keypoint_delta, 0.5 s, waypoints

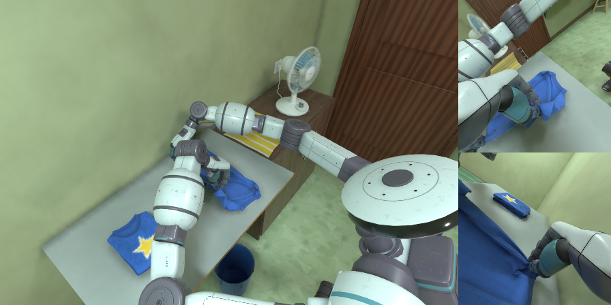R -235 917 919, -16 97 -17, -67 -23 -71, 0, tips 21 46 153, 30 61 154, 4 59 154. L -50 854 711, -8 99 -9, -70 -12 -70, 0, tips 22 -52 151, 32 -69 155, 6 -65 153. Camera 970, 0 69 73, 100 0 0

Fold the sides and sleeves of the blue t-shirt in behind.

R517506518481495480482490481t505532486i498479490m502491495 L528507536495496479489499483t503475489i496520492m500506496
